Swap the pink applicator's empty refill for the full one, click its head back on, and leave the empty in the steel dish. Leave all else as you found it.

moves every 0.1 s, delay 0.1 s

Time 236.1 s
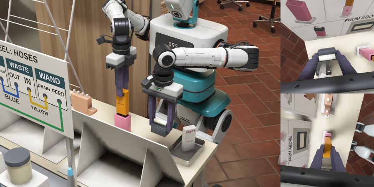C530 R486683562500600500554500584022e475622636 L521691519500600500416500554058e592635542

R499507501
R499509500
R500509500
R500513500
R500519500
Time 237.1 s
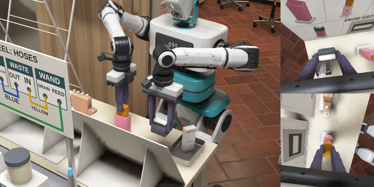C530 R485701562500600501554499584022e470627635 L521691519500600500416500554058e592635542

R500510500
hold
R500501500
hold
hold
R500501500500500500525
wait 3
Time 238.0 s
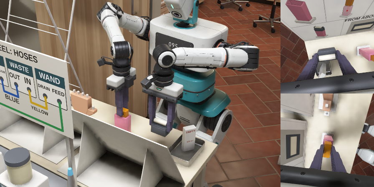C530 R485705562500600500554500584022e469629634 L521691519500600500416500554058e592635542

hold
hold
R500494500 L497499504
R500484500 L491499511
R499477508e501486509 L484498520
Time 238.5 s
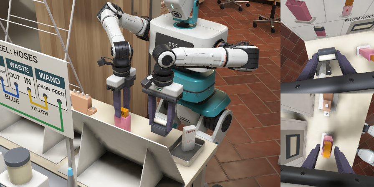C530 R485704562500600500554499584047e469629634 L521691519500600500416500554058e592635543

R496477521e493480520 L478498528
R493485535e482480532 L473497534501499500500
R491498546e475483540 L470497537
R489506551e474487544 L470497538
R489508553e476490545 L470497538
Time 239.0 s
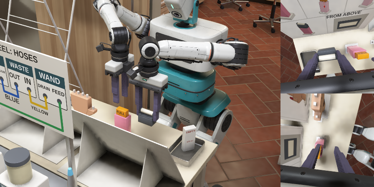C530 R483696576500600500554500584047e463620648 L508689535500600501415500553058e582632546

R490508553e478493545 L469497538501500500500
R490508553e480496545 L469497538
R489508551e483500545 L471499536
R490507548e486503543 L474501533500500500500
R492506539e489504535 L481506524
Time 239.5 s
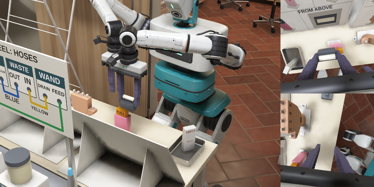C530 R476700604500600499554501584047e451616673 L491688555501600501415500553058e565630554

R494505528e493503524 L490511512
R497503516 L497511503
R499501506
L500501500
hold
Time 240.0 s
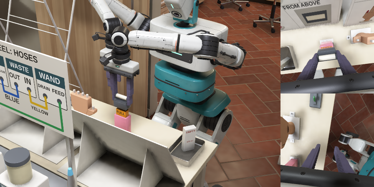C530 R474702618500600500553500584047e447618686 L486692562501600501415500553058e560631556

hold
L501504500
L501508499500501499500
L500510499
L500510500
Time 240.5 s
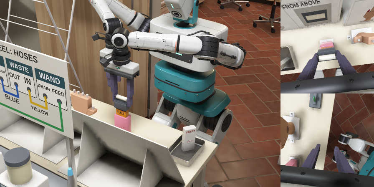C530 R474702618500600500554500584047e447618685 L486694562502600501416501553058e560631556

L500513500
L500516500
L500515500
L500512500
L501511500
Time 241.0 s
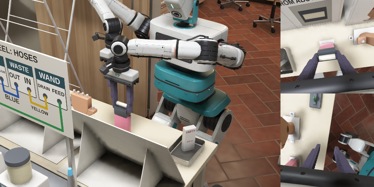C530 R474702618500600500554500584047e447618685 L486701562502600501416501554058e560635554

L500515500
L500516500
L500515500
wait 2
L500510500
L500505500
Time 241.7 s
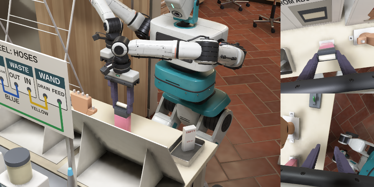C530 R474702618500600500554500584047e447618685 L486701562501600501416500554058e560635554

L500500500
L500496500
L500495500
hold
hold
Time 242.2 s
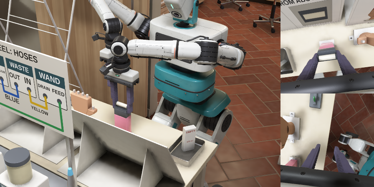C530 R474702618500600500554500584047e447618685 L486701562502600501416501554058e560635554

hold
L500501500
L500503500500500500527
hold
hold
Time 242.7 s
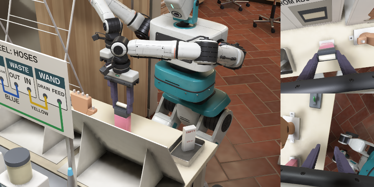C530 R474702618500600500554500584047e447618685 L486701562502600501416501554058e560635554

hold
hold
hold
L500500500
L501492500
L502482501
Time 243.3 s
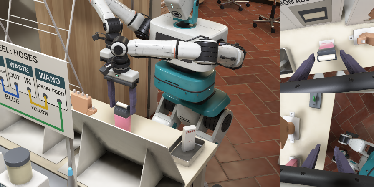C530 R474702618500600500554500584047e447618685 L486701562502600501416501554085e560635554

L503470501
L507462501e506482508
L517462502e515479504
L527466504
L532474505
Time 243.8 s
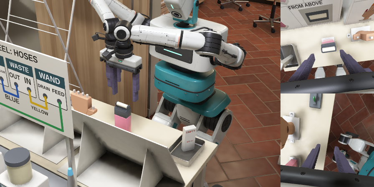C530 R474702618500600500554500584047e447618685 L490685563502600501416501554085e563627557

L533482505
L526489504
L517493503
L508497502
hold
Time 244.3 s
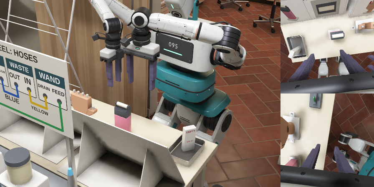C530 R474702618500600500554500584047e447618686 L505675565501600501416501554085e577622553

L500500500
hold
hold
hold
hold
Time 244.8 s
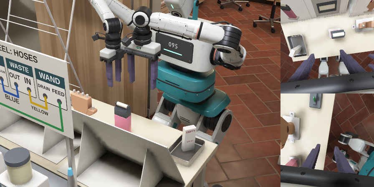C530 R474702618500600500554500584047e447618685 L505675565502600501416501554085e577622553

hold
hold
hold
hold
hold
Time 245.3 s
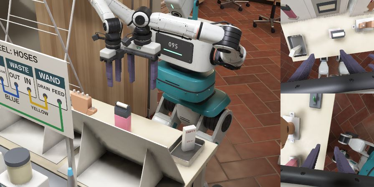C530 R474702618500600500554500584047e447618685 L505675565502600501416501554085e577622553

done
